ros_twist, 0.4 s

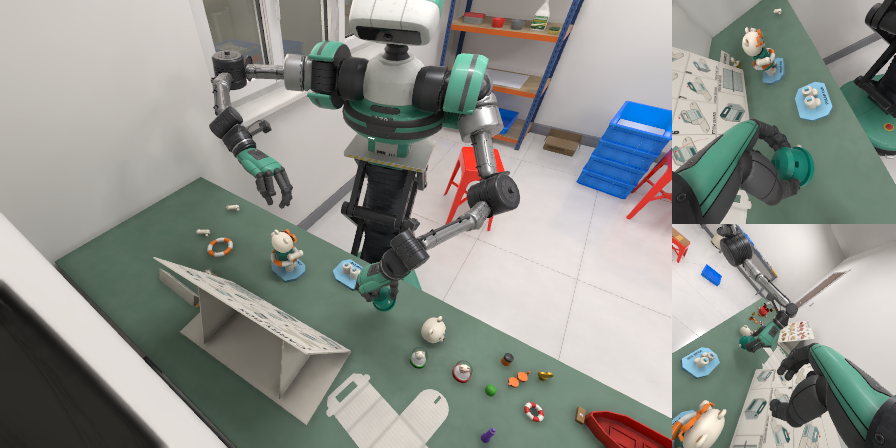R 473 -148 1115, 27 25 -93, 18 94 30, 36, tips 14 21 124, 24 73 125, 7 73 125, -10 41 66, -21 40 59. L 502 145 922, -8 26 -96, -3 97 26, 43, tips 15 -17 124, 24 -75 125, 7 -76 125, -10 -43 56, -22 -42 51. Base. Camera 983 248 1619, -66 -31 -68, -40 92 -2

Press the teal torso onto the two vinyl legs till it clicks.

right_twist: {linear: {x: 0.000, y: -0.001, z: 0.001}, angular: {x: 0.00, y: 0.00, z: 0.00}}
right_gripper: {position: 0.037}
right_thumb: {thumb_x: 0.000, thumb_y: 0.000, thumb_z: 0.000}
right_index: {index_x: 0.000, index_y: 0.000, index_z: 0.000}
right_middle: {middle_x: 0.000, middle_y: 0.000, middle_z: 0.000}
right_ring: {ring_x: 0.000, ring_y: 0.000, ring_z: 0.000}
right_little: {little_x: 0.000, little_y: 0.000, little_z: 0.000}
left_twist: {linear: {x: -0.057, y: -0.083, z: 0.028}, angular: {x: 0.58, y: 0.02, z: 1.01}}
left_gripper: {position: 0.028}
left_thumb: {thumb_x: 0.000, thumb_y: 0.000, thumb_z: 0.000}
left_index: {index_x: 0.000, index_y: 0.000, index_z: 0.000}
left_middle: {middle_x: 0.000, middle_y: 0.000, middle_z: 0.000}
left_ring: {ring_x: 0.000, ring_y: 0.000, ring_z: 0.000}
left_little: {little_x: 0.000, little_y: 0.000, little_z: 0.000}
cmd_vel: {linear: {x: 0.000, y: 0.000}, angular: {z: 0.000}}
